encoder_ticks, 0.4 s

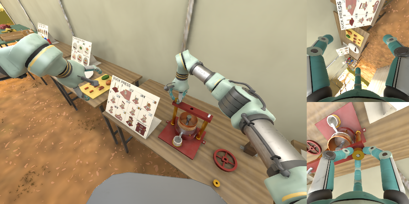R joints 80 7 -69 50 -152 121 173, 638 -81 256, 0 0 -100, 100 9 0, 29, tips 0 -21 146, 20 11 147, -20 11 147. L joints 108 66 -90 130 -150 108 -136, 509 343 442, 64 18 -74, -71 -22 -67, 130, tips 0 74 147, 63 -36 147, -63 -36 147. Torso joints 497. Base. Head 6 44. Camera 109 10 736, 72 7 -70, 10 -100 0
2955,2133,1260,2622,317,3428,4013,29,0,-21,146,20,11,147,-20,11,147,3272,2796,1025,3526,338,3282,505,130,0,74,147,63,-36,147,-63,-36,147,497,0,0,2048,2112,2546

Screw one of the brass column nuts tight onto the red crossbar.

2954,2133,1260,2623,317,3426,4012,42,0,-28,146,25,15,147,-26,15,147,3272,2795,1025,3526,337,3283,505,131,0,74,147,63,-36,147,-63,-37,147,497,0,0,2048,2112,2546
